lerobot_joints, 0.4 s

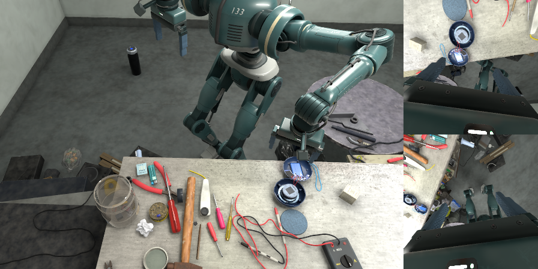R joints 129 4 -98 73 -51 97 -111, 414 40 1177, 0 0 -100, 0 -100 0, 110. L joints -6 110 0 93 114 -90 24, 355 510 1012, -12 -6 -99, 37 -93 1, 110. Torso joints 367. Camera 898 690 1699, -44 -46 -77, -73 69 1
{"right_j1.pos": 129.0, "right_j2.pos": 4.1, "right_j3.pos": -97.6, "right_j4.pos": 73.1, "right_j5.pos": -51.5, "right_j6.pos": 97.2, "right_j7.pos": -111.2, "right_grip.pos": 100, "left_j1.pos": -5.9, "left_j2.pos": 110.4, "left_j3.pos": 0.1, "left_j4.pos": 93.0, "left_j5.pos": 114.0, "left_j6.pos": -90.0, "left_j7.pos": 24.1, "left_grip.pos": 100, "t1.pos": 366.5}

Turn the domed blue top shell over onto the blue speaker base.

{"right_j1.pos": 129.0, "right_j2.pos": 4.1, "right_j3.pos": -97.6, "right_j4.pos": 73.1, "right_j5.pos": -51.5, "right_j6.pos": 97.2, "right_j7.pos": -111.2, "right_grip.pos": 100, "left_j1.pos": -21.4, "left_j2.pos": 105.8, "left_j3.pos": 2.8, "left_j4.pos": 84.6, "left_j5.pos": 111.0, "left_j6.pos": -81.5, "left_j7.pos": 22.2, "left_grip.pos": 100, "t1.pos": 366.6}
